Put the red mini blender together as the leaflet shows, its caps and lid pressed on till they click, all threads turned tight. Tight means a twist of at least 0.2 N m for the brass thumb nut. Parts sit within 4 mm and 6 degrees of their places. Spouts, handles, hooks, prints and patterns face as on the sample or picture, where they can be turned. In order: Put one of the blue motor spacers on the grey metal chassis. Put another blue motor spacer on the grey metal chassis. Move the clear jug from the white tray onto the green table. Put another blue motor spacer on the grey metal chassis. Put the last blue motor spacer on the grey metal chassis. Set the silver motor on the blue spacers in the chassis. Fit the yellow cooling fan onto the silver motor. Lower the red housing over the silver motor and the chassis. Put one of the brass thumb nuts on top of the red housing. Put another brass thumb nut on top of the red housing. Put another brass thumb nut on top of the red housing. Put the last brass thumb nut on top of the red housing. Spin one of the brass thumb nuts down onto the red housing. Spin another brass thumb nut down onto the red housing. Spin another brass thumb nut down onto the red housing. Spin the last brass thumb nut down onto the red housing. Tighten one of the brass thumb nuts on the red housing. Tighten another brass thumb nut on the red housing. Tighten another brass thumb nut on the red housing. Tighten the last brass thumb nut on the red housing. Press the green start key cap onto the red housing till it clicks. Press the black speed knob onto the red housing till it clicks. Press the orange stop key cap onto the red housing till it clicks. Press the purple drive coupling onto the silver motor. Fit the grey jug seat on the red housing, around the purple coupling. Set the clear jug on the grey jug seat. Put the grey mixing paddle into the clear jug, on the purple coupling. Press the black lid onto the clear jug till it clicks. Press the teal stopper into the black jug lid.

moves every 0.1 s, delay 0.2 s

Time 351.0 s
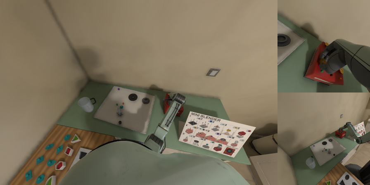C549 R575689378500600500535500594015t518540647i531573649m507574650r486552567e522657281 E471549

Rt504522492i497490496m500489495
R500500500500509500500t503519493i498492497m500490496
R500500500500523500500
R499500500500531500500t503520493i498491497
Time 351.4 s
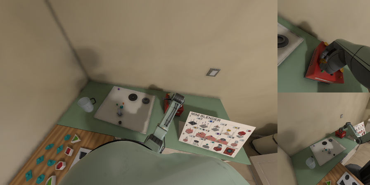C549 R575689378500600500537500593015t519539648i531574649m508574649r486552567e522657281 E471549

R499500500500533500500t503522493i498490497
R499500501499532500500t504521493
R500499500499520500500t506521493m499488495
Rt509525491i498490496m499486494
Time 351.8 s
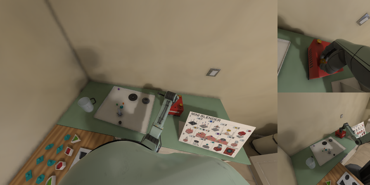C549 R575689379500600501574500567015t516539647i531573649m508575650r486552567e517658282 E471549

R500499499500501500500t510528489i497489496m499484493
Rt511530488i497488495
R501499499500502500500
R501499499500510500500
